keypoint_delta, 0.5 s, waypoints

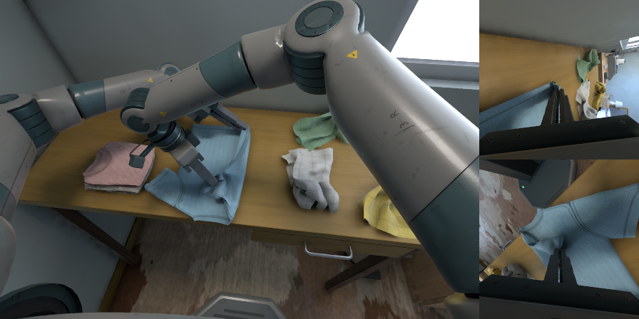R -78 544 341, 42 90 -5, -56 30 77, 4. L 8 539 537, 78 62 -9, 61 -79 -7, 4. Base. Head 7 53. Camera 1415, 0 80 60, 100 0 0

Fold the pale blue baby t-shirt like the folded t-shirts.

R500497501511494486491505514 L500497500511486499489515502 B500500500 E500500
